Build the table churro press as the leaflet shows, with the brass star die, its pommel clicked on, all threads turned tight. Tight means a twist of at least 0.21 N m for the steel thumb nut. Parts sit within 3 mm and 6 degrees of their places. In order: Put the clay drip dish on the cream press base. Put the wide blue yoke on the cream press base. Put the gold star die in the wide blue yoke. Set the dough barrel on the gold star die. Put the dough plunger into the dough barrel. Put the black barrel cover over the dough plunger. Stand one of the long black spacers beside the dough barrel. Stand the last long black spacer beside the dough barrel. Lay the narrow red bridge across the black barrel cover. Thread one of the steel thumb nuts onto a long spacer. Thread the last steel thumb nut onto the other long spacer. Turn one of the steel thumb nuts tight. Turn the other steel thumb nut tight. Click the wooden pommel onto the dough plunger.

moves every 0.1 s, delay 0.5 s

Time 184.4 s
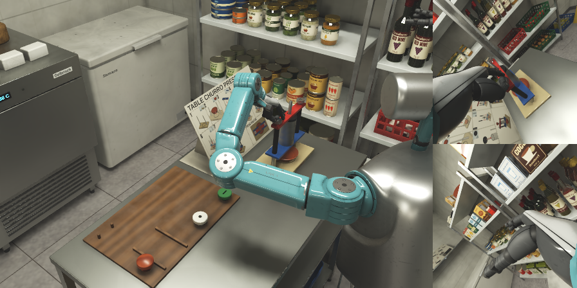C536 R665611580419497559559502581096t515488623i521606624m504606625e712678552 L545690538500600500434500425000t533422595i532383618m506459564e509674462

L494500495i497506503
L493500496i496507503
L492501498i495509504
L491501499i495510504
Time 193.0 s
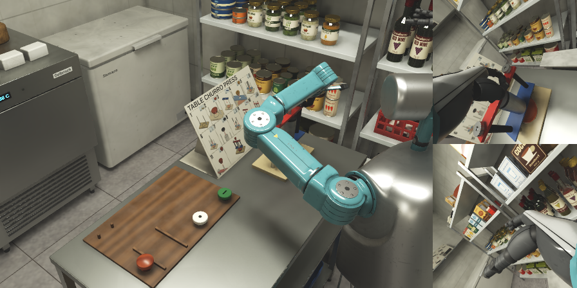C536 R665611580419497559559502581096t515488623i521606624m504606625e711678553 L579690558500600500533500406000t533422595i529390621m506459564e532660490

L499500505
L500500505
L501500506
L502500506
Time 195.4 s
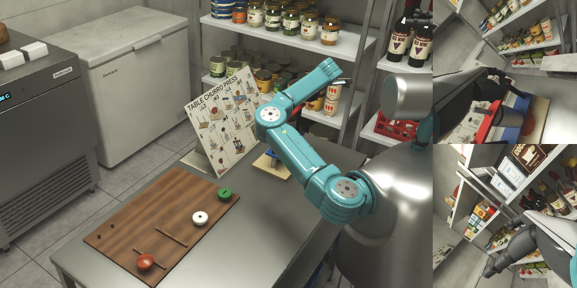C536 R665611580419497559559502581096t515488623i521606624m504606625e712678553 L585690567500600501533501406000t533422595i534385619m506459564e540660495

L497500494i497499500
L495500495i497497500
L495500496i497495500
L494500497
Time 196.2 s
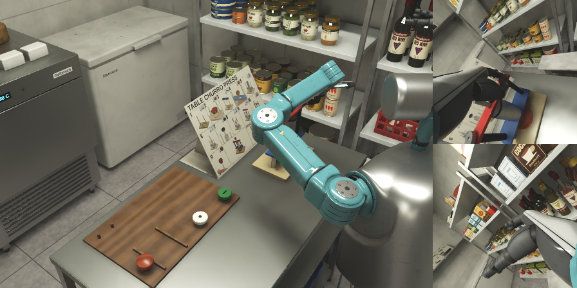C536 R665611580419497559559502581096t515488623i521606624m504606625e711678553 L586690562500600501533500405000t533422595i530397623m506459564e538660494

L494500503i500493498e499495498
L495499505i501492498e500497499
L495500506i502490497
L497500507i502489496
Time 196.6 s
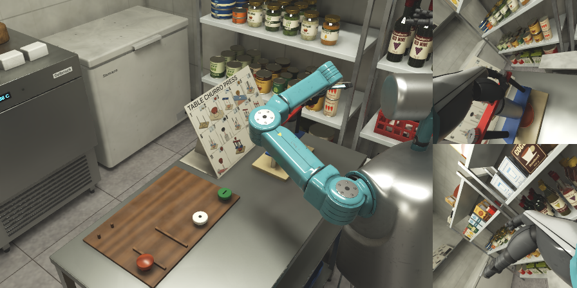C536 R665611580419497559559502581096t515488623i521606624m504606625e711678553 L583690561500600500533500406000t533422595i527397624m506459564e536661492

L498500508i503489496
L501499508i503489496
L503499507i504488495
L505499507i504490495
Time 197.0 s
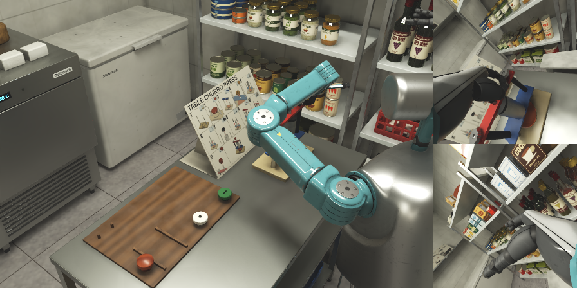C536 R665611580419497559559502581096t515488623i521606624m504606625e712678552 L581690561500600500533500406000t533422595i525398624m506459564e535660492

L506499507i505493496
L506499506i505498498
L506500504i506499499
L506500502i505501500
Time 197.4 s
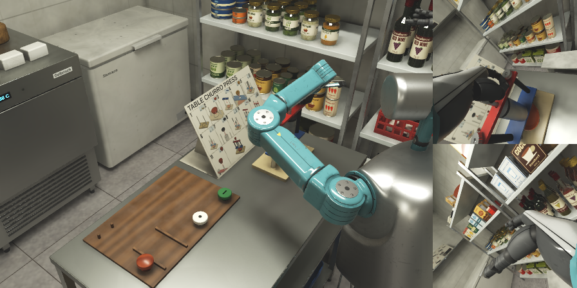C536 R665611580419497559559502581096t515488623i521606624m504606625e712678552 L579690564500600500534500406000t533422595i524391622m506459564e535660492

L506500502i504503501
L506500501i501504502
L506500499i500505503
L506500498i499505503
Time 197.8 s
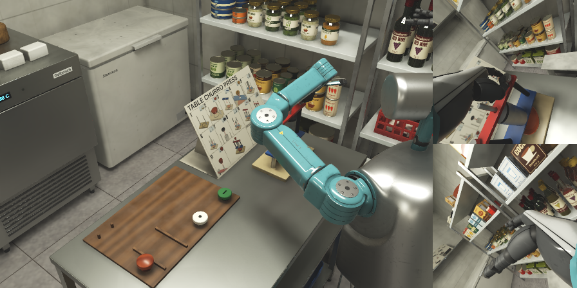C536 R665611580419497559559502581096t515488623i521606624m504606625e712678552 L581690567500600500534500406000t533422595i528380617m506459564e538660494

L505500497i498506503
L505500496
L504500495i497507503
L502500494i497507503
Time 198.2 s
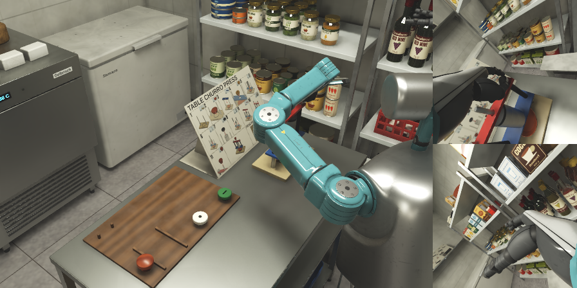C536 R665611580419497559559502581096t515488623i521606624m504606625e712678552 L583690567500600500533500406000t533422595i533382617m506459564e539660495

L501500493i496508504
L500501493i496508504
L498501493i495509504
L496501494i495509504
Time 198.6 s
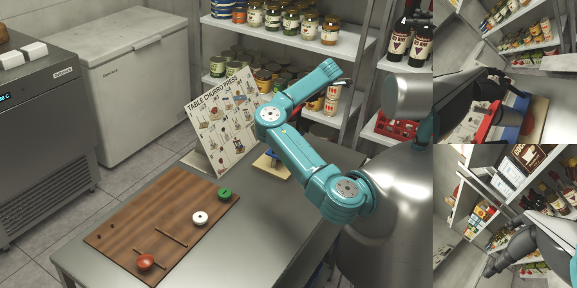C536 R665611580419497559559502581096t515488623i521606624m504606625e712678552 L585690566500600501533501406000t533422595i533384618m506459564e540660495

L495500495i495506502
L493501495
L492501496i495502500
L492501497i496499500
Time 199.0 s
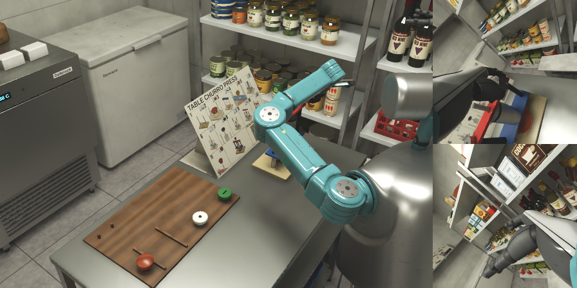C536 R665611580419497559559502581096t515488623i521606624m504606625e712678552 L587690564500600501532501405000t533422595i533388620m506459564e539660495

L494500499i498497499
L494500500i500499500
L494500501i500498499
L494500502i501496499
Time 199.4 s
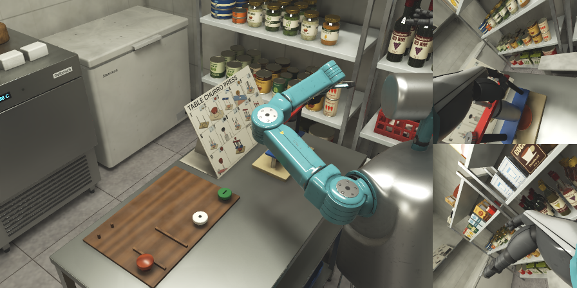C536 R665611580419497559559502581096t515488623i521606624m504606625e712678552 L586689562500600501532501405000t533422595i529397624m506459564e537660493

L494500503i501495498
L495500504i502494498
L495500506i502492497
L496500507i502491497
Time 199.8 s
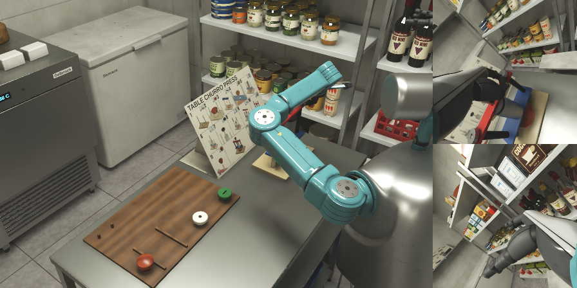C536 R665611580419497559559502581096t515488623i521606624m504606625e712678552 L583690561500600500533500406000t533422595i526398624m506459564e536660492

L498500508i503489497
L501500508i504487496
L503500508i505485495
L505500508i506484494
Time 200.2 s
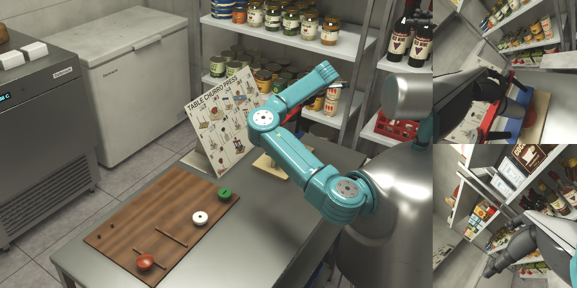C536 R665611580419497559559502581096t515488623i521606624m504606625e712678552 L581690562500600500533500406000t533422595i526400624m506459564e535660492

L507499508i506486494
L509499506i506491496
L508500504i506495497
L506500502
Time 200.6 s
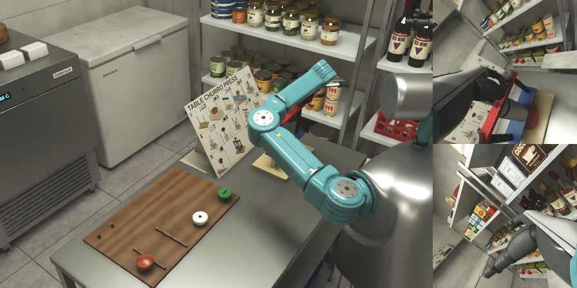C536 R665611580419497559559502581096t515488623i521606624m504606625e712678552 L579690564500600500534500406000t533422595i525398624m506459564e535661492

L505500501i499508504
L506500500i496511505
L506500499i496510505
L505500498i498505502
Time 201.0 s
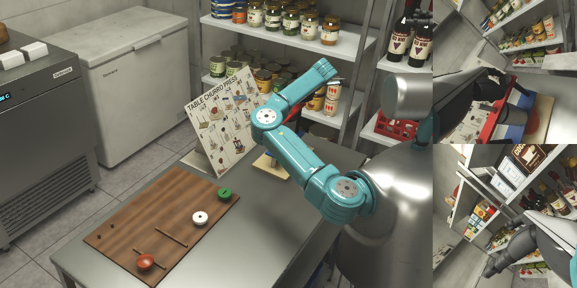C536 R665611580419497559559502581096t515488623i521606624m504606625e712678552 L581690567500600500534500406000t533422595i530380617m506459564e538661494

L504500498i498506503
Li498507503
Li498509504
Li498510504
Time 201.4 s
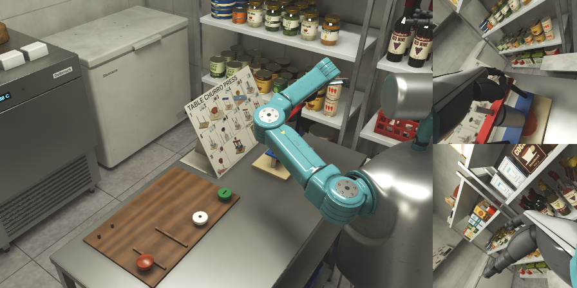C536 R665611580419497559559502581096t515488623i521606624m504606625e712678552 L583690567500600501533500406000t533422595i531382617m506459564e540660495

L501501497i498511504
L502501496i498512505
L503501494i497512505
L503501493i497512505e498497498
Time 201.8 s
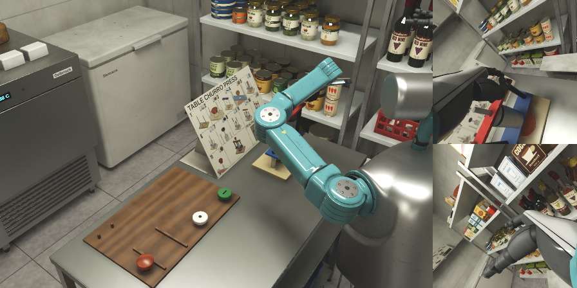C536 R665611580419497559559502581096t515488623i521606624m504606625e712678552 L585690567500600501533501406000t533422595i530382618m506459564e540660495

L501501492i495514505
L499501493i495513504
L498501493
L497501494i495506502
